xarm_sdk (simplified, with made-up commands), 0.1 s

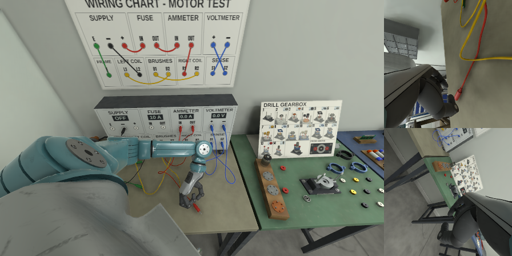R 376 -371 163, 30 -26 -92, 66 75 0, 11, tips 18 28 106, 17 66 108, 6 43 74. L 278 227 33, -5 -53 -85, 100 -9 0, 12, tips 18 -28 106, 17 -66 108, 7 -44 75. Base. Head 46 40. Camera 97 61 633, 53 55 -65, 72 -70 0
right.set_servo_cartesian([375.8, -371.1, 162.5, 179.8, 23.1, 138.9])
right.set_gripper_position(99)
right.move_thumb(17.9, 28.2, 106.4)
right.move_index(17.4, 65.7, 107.8)
right.move_middle(6.4, 43.0, 73.6)
left.set_servo_cartesian([277.8, 226.7, 32.9, -179.8, 32.1, 85.0])
left.set_gripper_position(108)
left.move_thumb(17.5, -27.8, 106.1)
left.move_index(17.4, -65.9, 107.6)
left.move_middle(6.6, -44.0, 74.6)
base.move(0.0, 0.0, 0.0)
head.move(45.7, 40.2)

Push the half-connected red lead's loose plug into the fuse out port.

right.set_servo_cartesian([375.9, -371.1, 162.6, 179.8, 23.1, 138.9])
right.set_gripper_position(100)
right.move_thumb(18.4, 28.3, 106.7)
right.move_index(17.4, 65.7, 107.1)
right.move_middle(6.3, 43.3, 73.5)
left.set_servo_cartesian([277.1, 223.3, 24.9, -180.2, 31.7, 84.3])
left.set_gripper_position(106)
left.move_thumb(17.5, -27.9, 106.1)
left.move_index(17.7, -65.6, 107.3)
left.move_middle(6.6, -44.0, 74.7)
base.move(0.1, -0.1, 0.0)
